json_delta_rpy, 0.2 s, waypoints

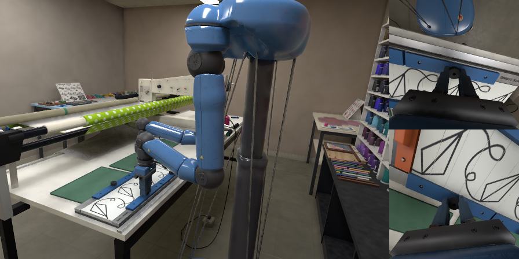R 422 -191 901, -1 0 -100, -37 93 0, 25. L 319 82 901, 1 0 -100, 21 98 0, 25. Base. Camera 11 974 1422, 12 -96 -25, -99 -13 5

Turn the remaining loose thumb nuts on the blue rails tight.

{"right": {"position": {"x": 3.1, "y": 0.7, "z": 0.7}, "rotation": {"roll": 0.0, "pitch": -0.7, "yaw": -27.0}, "grip": 0.18}, "left": {"position": {"x": -2.5, "y": 0.6, "z": 0.8}, "rotation": {"roll": 0.0, "pitch": 0.7, "yaw": -27.0}, "grip": 0.18}, "base": {"forward": 0.0, "left": 0.1, "turn_left": 0.0}}
